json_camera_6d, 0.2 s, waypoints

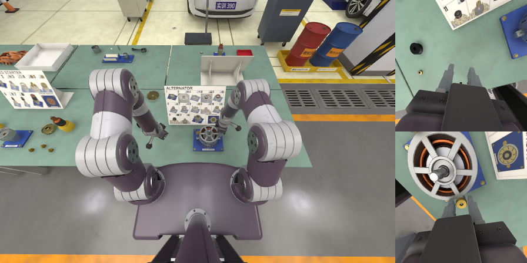R 154 6 881, -1 46 89, 30 -85 44, 31. L -216 10 810, -4 11 99, 82 57 -3, 35. Base. Head 0 62. Camera 907, 0 -47 -88
{"right": {"position": [0.154, 0.006, 0.881], "rotation": [-0.955, -0.266, 0.129, 0.296, -0.849, 0.438], "gripper": 0.031}, "left": {"position": [-0.216, 0.010, 0.810], "rotation": [0.572, -0.813, 0.110, 0.820, 0.572, -0.033], "gripper": 0.035}, "base": [0.000, 0.000, 0.000], "head": [0.001, 1.081]}

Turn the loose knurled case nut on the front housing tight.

{"right": {"position": [0.154, 0.007, 0.881], "rotation": [-0.953, -0.271, 0.132, 0.301, -0.848, 0.437], "gripper": 0.000}, "left": {"position": [-0.217, 0.010, 0.810], "rotation": [0.571, -0.813, 0.109, 0.820, 0.571, -0.034], "gripper": 0.035}, "base": [0.000, 0.000, 0.000], "head": [0.000, 1.081]}
